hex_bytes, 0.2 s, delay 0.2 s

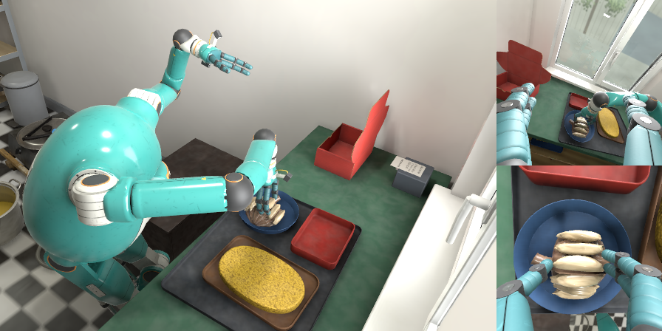R 125 925 981, 14 98 -15, -41 -8 -91, 74, tips 0 -48 146, 12 41 147, -12 44 147. L -3 576 1246, 82 18 -54, -46 -34 -82, 126, tips 0 75 145, 12 -74 147, -12 -74 147. Base. Camera 986, 4 62 79, 100 -6 0

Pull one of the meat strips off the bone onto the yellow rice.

80E8067DB8008008008A3800800800800800800800800800800800800800800800000800800800800800800800800800800800800
